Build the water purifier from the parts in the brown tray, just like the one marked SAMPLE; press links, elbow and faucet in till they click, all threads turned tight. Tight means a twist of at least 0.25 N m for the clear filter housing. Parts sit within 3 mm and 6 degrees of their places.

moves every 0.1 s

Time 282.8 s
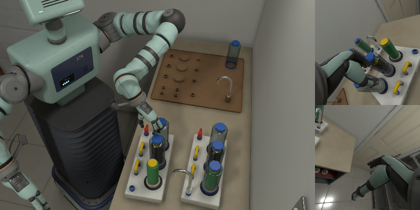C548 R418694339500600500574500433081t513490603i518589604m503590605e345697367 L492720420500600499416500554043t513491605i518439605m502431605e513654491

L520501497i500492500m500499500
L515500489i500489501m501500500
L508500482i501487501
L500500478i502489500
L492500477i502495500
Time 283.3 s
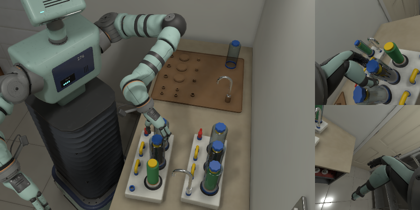C548 R418694338500600500574500433081t513490603i518589604m503590605e345697367 L497721413500600500415500553049t513491605i517426605m503431605e513657489

L486498481i502499500
L482497488i501504500
L480498496i500506500m501504499
L481499503m501507499
L484499511m500509499
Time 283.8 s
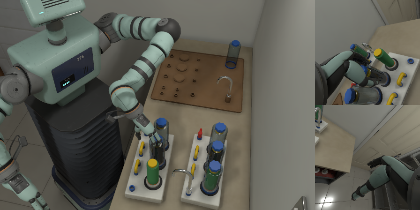C548 R418695338500600500574500433081t513490603i518589604m503590605e345697367 L489721407500600500415500553050t513491605i518430605m504425606e508656481

L490499519m499510499
L498499524500499500500m499510499
L507499527m498507499
L515500524m498501500
L520501518m498498501
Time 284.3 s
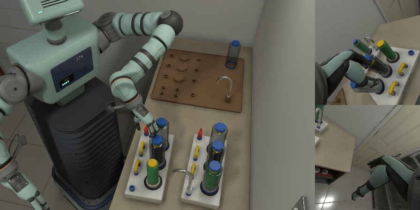C548 R417694339500600500574500433081t513490603i518589604m503590605e345697367 L488721417500600499416501554042t513491605i518435605m504437604e511653487

L522501509m499496501
L521501501i499493501m500495501
L517500492i500489501
L512500485i501486501
L504500479i501486500
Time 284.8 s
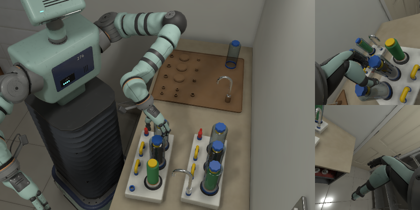C548 R418694339500600500574500433081t513490603i518589604m503590605e345697367 L498721416500600500415500552046t513490605i515430605m504432605e514656491

L495500476i503491500
L488499479
L483498485i501503500
L480498493i500506500
L480498501m500505499e494502490
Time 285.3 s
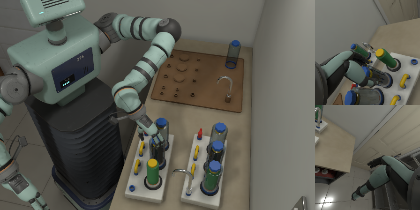C548 R417695338500600500574500433081t513490603i518589604m503590605e345697367 L490722406500600500415500553050t513491605i518429605m504426606e508657481

L483499509m500506499e498501497
L488500516m499508499e501497503
L496499522i500501500m499508499
L504499526m498508499
L512499526m497503499
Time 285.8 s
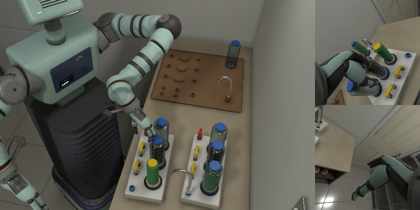C548 R417694338500600500574500433081t513490603i518589604m503590605e345697367 L486722415501600499416501554043t513491605i518432605m505437604e509655484

L518501522m498499500
L522502513m498497501
L522501504i499494500m499496501
L519501496i500490501m500496501
L515501488i501487501
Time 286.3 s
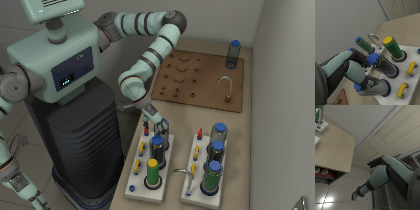C548 R417694339500600500574500433081t513490603i518589604m503590605e345697367 L496722418500600500415500553042t513490605i516439605m503432605e514656492

L508500481i501485501
L500499477i502487500
L495499481
L496498492i502501500
Li501506500
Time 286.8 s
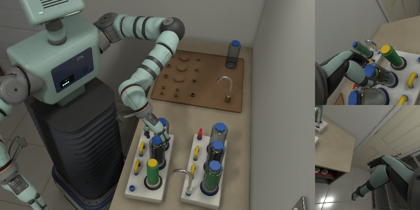C548 R417695338500600501574500433081t513490603i518589604m503590605e345697367 L496723409500600500415500553049t513490605i518426605m503431605e512658486

hold
Li500504500
hold
hold
L502500500
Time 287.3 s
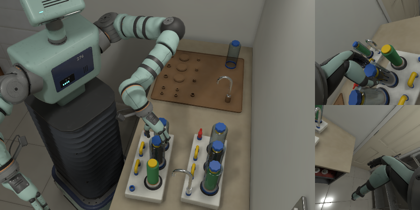C548 R417694338500600500574500433081t513490603i518589604m503590605e345697367 L497723410500600500415500553047t513491605i518431605m503431605e512658486

L505501499t500497500i500503500m500503500
L505501500t500495500i500505500m500505500
Li500505500m500505500
Lt500496500i500505500m500501500
Lt500501500i500505500
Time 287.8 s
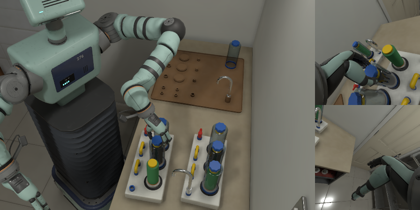C548 R417694338500600500574500433081t513490603i518589604m503590605e345697367 L498723409500600500415500553039t513487605i518436605m503434606e512659486

Li500505500
Lt500499500i499500500
Lt501482497i499510498m500507499
Lt503465489i499521494m500512497
Lt505456480i499529488m501517494
hold
L500498501500503500500t506456479i497531487m501514496
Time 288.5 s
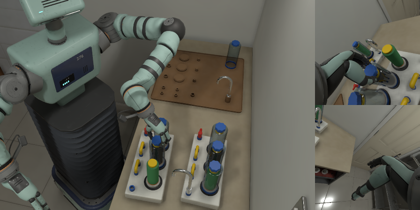C548 R417694338500600500574500433081t513490603i518589604m503590605e345697367 L498723409500600500415500553031t512484604i520440605m503439604e512659486

L500498500500506500500m500515495
L500498501500509500500i495530487
L500498501500510500500t507456478
L500498501499509500500
L500498502499509500500
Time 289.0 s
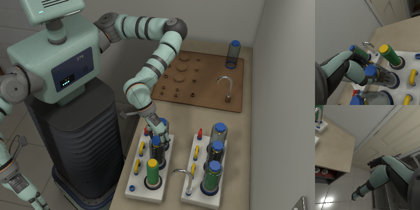C548 R417694338500600500574500433081t513490603i518589604m503590605e345697367 L498723409500600500424500565031t512484605i519440605m503440605e515662489

L500499502500509500500
L500499502500510500500
L501499502500513500500
L501500502500516500500
L501500502500517500500
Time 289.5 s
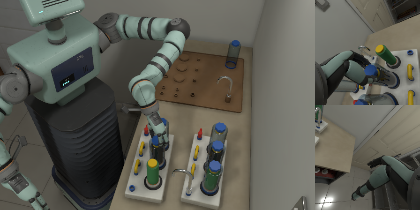C548 R417694338500600500574500433081t513490603i518589604m503590605e345697367 L498723409500600500438500579031t514484605i519440605m503440605e518665494

L502501503500516500500
L502501503500514500500
L502501503500511500500
L501501502500506500500
L501501502500502500500
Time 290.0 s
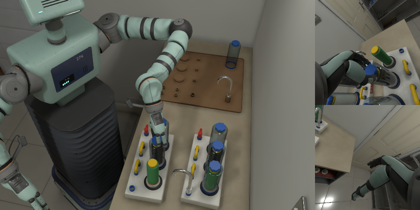C548 R417694338500600500574500433081t513490603i518589604m503590605e345697367 L498723409500600500460501592031t516483604i519439605m503440605e521668499

hold
hold
L501501502500503500500
L501501502500506500500t501457478i498532486m501513495
L500501502500508500500
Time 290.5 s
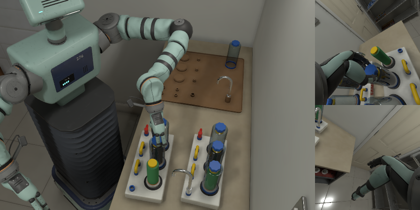C548 R417694338500600500574500433081t513490603i518589604m503590605e345697367 L498723409500600499465501594031t516483604i519439605m503440605e521669499

L500501501500510500500
L499501501500510500500
L499501501500508500500
L499501501501509500500
L500501502501511500500
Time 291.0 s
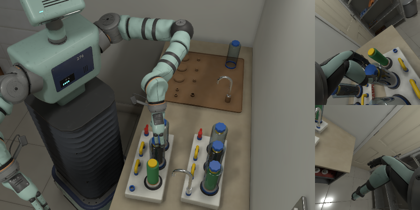C548 R417694338500600500574500433081t513490603i518589604m503590605e345697367 L498723409501600500482501598031t516483604i518439605m502440604e522671501

L500501502500514500500t500457479
L500501502500516500500
L500501502500517500500
L500501502500517500500
L500501502501515500500t494457479m502511496
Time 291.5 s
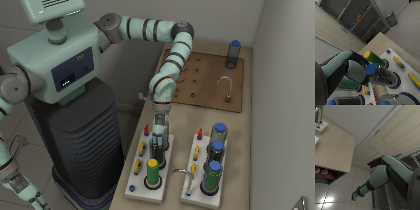C548 R417694338500600500574500433081t513490603i518589604m503590605e345697367 L499723409501600499509501600029t521483604i517439605m502442604e523675503

L500501502501513500500
hold
L499501503500504500500t490457479
hold
Lt488457479i500533486
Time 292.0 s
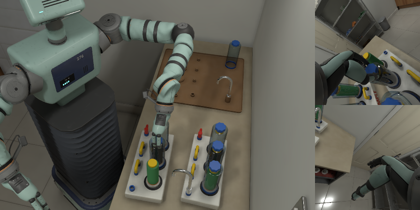C548 R417694338500600500574500433081t513490603i518589604m503590605e345697367 L499723409501600499519501598029t523482604i517439605m502442604e523676503

L499501502501501500500t491464486i500526491m502508497
L498500502501496500500t495488498i500509498m501503499
L496499502500492500500t500501500i500499500m500499500
L496498502500494501500t500501500i501499500m500499500
L497497502t501501500i500499500m500498500
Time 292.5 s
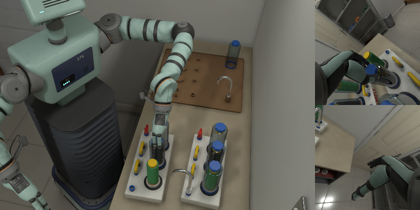C548 R418694338500600500574500433081t513490603i518589604m503590605e345697367 L498723409500600499510501600034t522485604i516437605m502440605e523674503

L498488502t501501500i500498500m500498500
L499478505500500500500t499505499i500495500m500495500
L508477518500496500500t495509500i501490500m501489500
L519481532500491500500t493509500i501490500m501489500
L526488541500488500500t493505500i501495500m501493500
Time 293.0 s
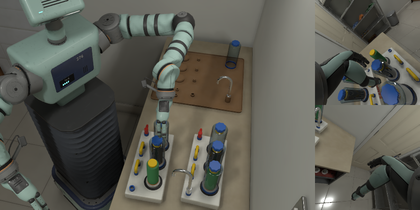C548 R417695338500600500574500433081t513490603i518589604m503590605e345697367 L502715416500600499503501600051t519493604i517427606m502430605e524669511

L528494545501487500500t495502500i501500500
L529498547501486500500t497500500
L529500546501486500500t498500500
L528499546501486501500
L528499546500486501500
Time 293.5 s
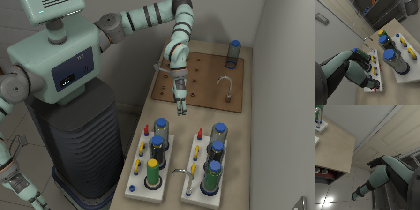C548 R418694338500600500574500433081t513490603i518589604m503590605e345697367 L518713441500600499478501597054t513494604i518427606m503427605e523666537

L528499546500487500500
L529499546501487500500
L529499546501486500500
L528499546501486500500
L527499545501486500500
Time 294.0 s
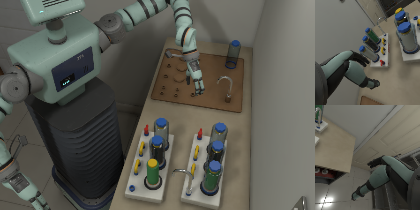C548 R418694338500600500574500433081t513490603i518589604m503590605e345697367 L536714468500600499451500587054t513494604i518427606m503427605e514663560

L528499545500487500500
L528499545500487500500
L528499545501486500500
L528499545501486499500
L528499545500486499500
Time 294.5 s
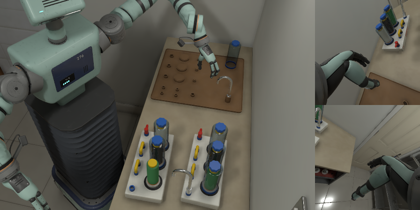C548 R418694338500600500574500433081t513490603i518589604m503590605e345697367 L552714493500600499430501572054t513494604i518427606m503427605e502660574

L528499546500486500500
L527499546501487500500e487500511
L527498545501487500500
L528498544500486500500
L528499545500486500500
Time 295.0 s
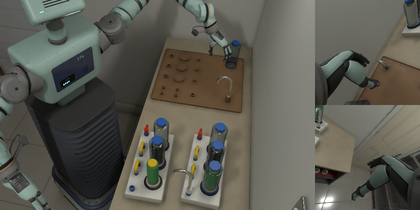C548 R418694339500600500574500433081t513490603i518589604m503590605e345697367 L566714515500600499415500553054t513494604i518427606m503427605e495659580

L528499545501487499500
L527498545501487499500
L527499545500486499500
L528499545500486499500
L528500545501486500500
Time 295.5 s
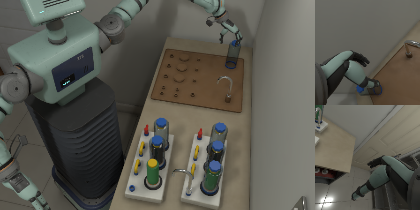C548 R418694339500600500574500433081t513490603i518589604m503590605e345697367 L582714540500600499405500530054t513494604i518427606m503427605e494659581

L528502544501486500500
L527506543501487499500
L525513540500488499500
L522520535500489500500
L513523521501493499500
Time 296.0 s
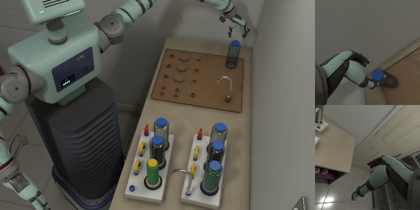C548 R418694339500600500574500433081t513490603i518589604m503590605e345697367 L597721564499600499400499505054t513494604i518427606m503427605e502662576

L505522508501497499500
L500513502
hold
hold
hold
hold
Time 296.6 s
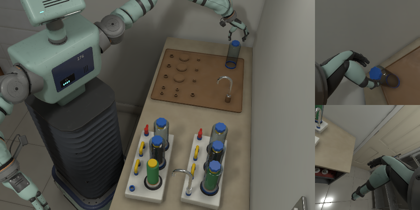C548 R418694339500600500574500433081t513490603i518589604m503590605e345697367 L598726565500600500400500504054t513494604i518427606m503427605e504664575

hold
L499499499
L499498498
hold
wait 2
L498504501
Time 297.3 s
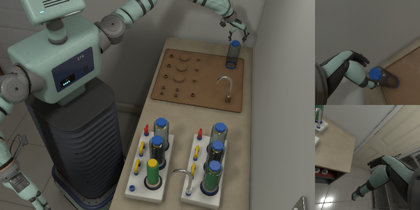C548 R418694339500600500574500433081t513490603i518589604m503590605e345697367 L598726565500600500400500504054t513494604i518427606m503427605e504664574

L497510501
L498511501
L499510500
L498506500
hold
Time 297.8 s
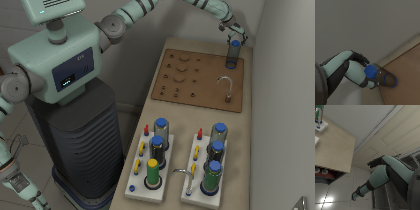C548 R418694339500600500574500433081t513490603i518589604m503590605e345697367 L597732565500600500400500504054t513494604i518427606m503427605e505665574

L499498501
Lt500496500i500502500m501503500
Lt500494500i500504500m501505500
Li500504500
Lt499495500i500505500m500505500
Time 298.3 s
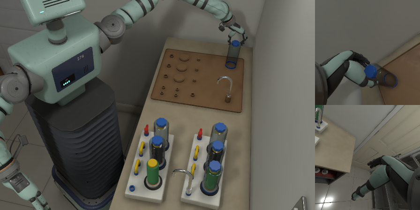C548 R418694339500600500574500433081t513490603i518589604m503590605e345697367 L597732565500600500400500504046t513490604i518431606m504431605e505665574

Lt499496500i500505500m500505500
Lt500496500i500505500m500505500
Lt500496500i500505500m500505500
Lt500496500i500506500m500504500
Lt500501500i500506500m500499500
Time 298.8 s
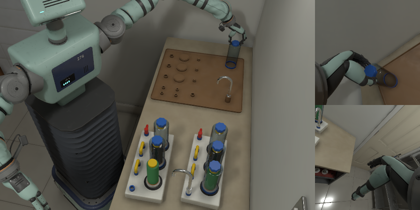C548 R418694339500600500574500433081t513490603i518589604m503590605e345697367 L597732565500600500400500504036t513486604i518437606m504437605e505665574

Lt500496500i500503500m500501500
Lt501487498i499506498m500503499
hold
L499497500t501490498
L498488499t501489498i500507499m500504499
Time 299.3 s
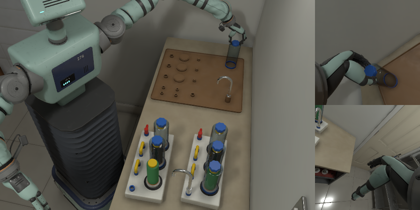C548 R418694339500600500574500433081t513490603i518589604m503590605e345697367 L597732565500600500400500504034t513485604i517438605m504437605e505665574

L496477496t501487498i500509499m500505499
L490467486
L485461476500501500500t501484497i500511498m500506499
L482459471t501482496i499512497m500507498
L480460468500501500500t501480495i499513497
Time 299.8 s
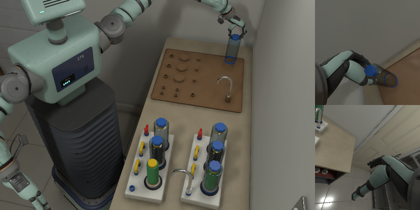C548 R418694339500600500574500433081t513490603i518589604m503590605e345697367 L592715556500600500400500505033t513484604i518439606m503438605e498660578

L480460467t501479495m500508498e492497506
L480460468
L480460468500501501500
L480461468500502501500
L480462466
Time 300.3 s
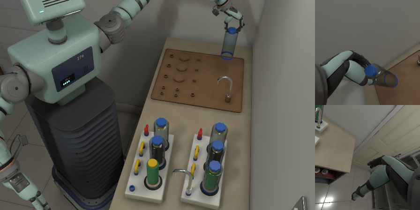C548 R418694339500600500574500433081t513490603i518589604m503590605e345697367 L582694538500600500400500506032t512484604i518439605m503438605e496658579

L478465464
L476470461499501500500
L475477458500502500500
L474484456500502501500
L473491455
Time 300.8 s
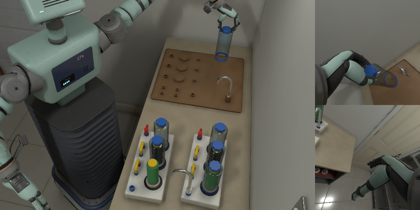C548 R418694339500600500574500433081t513490603i518589604m503590605e345697367 L570681519501600500400501508032t512484604i518439605m503438605e501658575

L473495455499501500500
L473497455499502500500
L472498455
L472499455500502501500e519497472
L473499455
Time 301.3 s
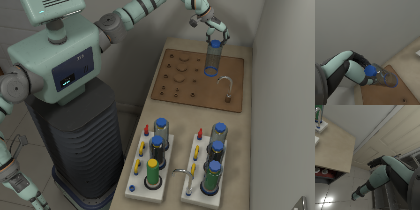C548 R418694339500600500574500433081t513490603i518589604m503590605e345697367 L554680491500600500401500511032t512484604i518439605m503438605e511658563

L473498455500501500500
L473498455500501500500
L472498455499502500500
L472499455
L473499456500501500500
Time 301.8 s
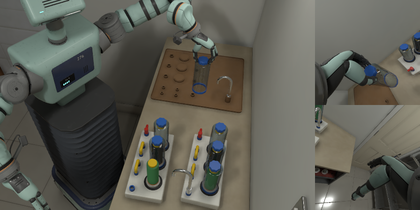C548 R418694338500600500574500433081t513490603i518589604m503590605e345697367 L541680468500600500401500513032t512484604i518439605m503438605e519654541

L473498456500502501500
L473498456
L473499456499501500500
L473498456
L473498456499502500500
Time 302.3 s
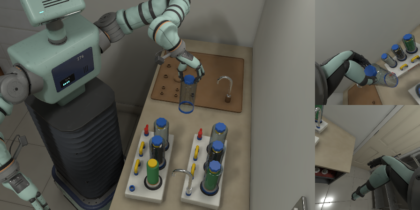C548 R418694338500600500574500433081t513490603i518589604m503590605e345697367 L525680440500600500401500515032t512484604i518439605m503438605e518648516

L473498456e489498451
L473498456499502500500
L473499456
L473499457499502500500
L473498457
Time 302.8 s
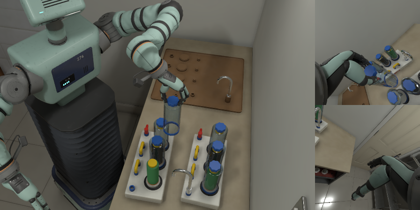C548 R417694338500600500574500433081t513490603i518589604m503590605e345697367 L510680414500600500402500518032t512484604i518439605m503438605e508646490

L474498456499502500500e473508455
L474500457e470512455
L476505459499501500500
L478509463
L486515478499501500500
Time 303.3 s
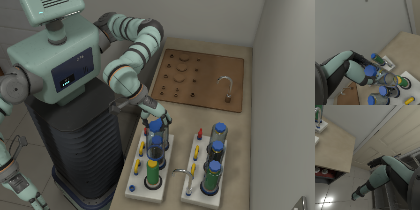C548 R417695338500600500574500433081t513490603i518589604m503590605e345697367 L496682390500600501402500520032t512484604i518439605m503438605e491650467

L495519493
L501512501
L502503503
hold
hold
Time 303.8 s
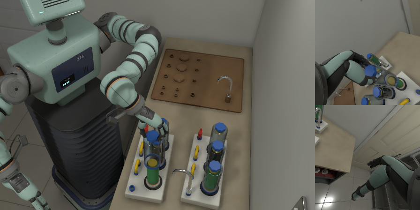C548 R418694338500600500574500433081t513490603i518589604m503590605e345697367 L495688388500600500402500521032t512484604i518439605m503438605e490654465

hold
hold
L500498503
L501498505
hold
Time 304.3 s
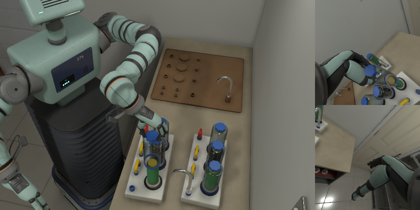C548 R417695338500600500574500433081t513490603i518589604m503590605e345697367 L494688388500600500402500521032t512484604i518439605m503438605e491654466

hold
L499498502
hold
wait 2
L500498502
hold
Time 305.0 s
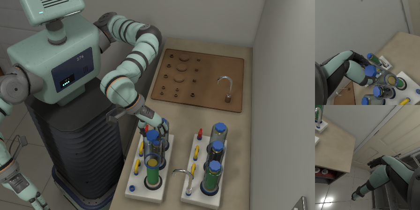C548 R417694338500600500574500433081t513490603i518589604m503590605e345697367 L494688388500600500402500521032t512484604i518439605m503438605e491653466

hold
L499499501
L498500501501500499500
L498500501
L499500502
L500505502
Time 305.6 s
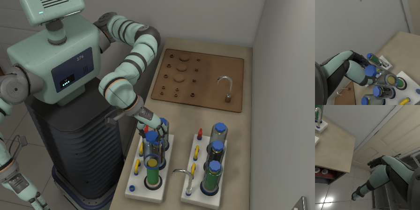C548 R417694338500600500574500433081t513490603i518589604m503590605e345697367 L494689388501600501402500521032t512484604i518439605m503438605e490654465

L500511502
L500521502
L500529502
L500534502
L499535502t500479495m501508498
